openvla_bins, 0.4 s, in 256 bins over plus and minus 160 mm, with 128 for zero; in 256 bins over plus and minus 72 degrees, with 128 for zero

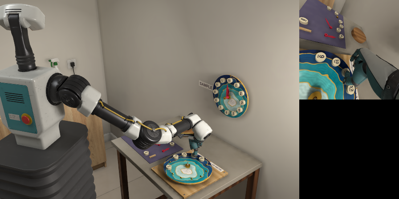R 229 282 1510, 3 91 41, -9 -41 91, 23, tips 16 21 107, 17 73 107, 7 43 73, -10 41 64, -22 40 57. Base. Camera 1729, -4 -91 -41

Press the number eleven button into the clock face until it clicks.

128 136 134 128 128 128 60 128 128 128 128 128 128 128 128 129 128 128 130 129 128 129 128 128 128
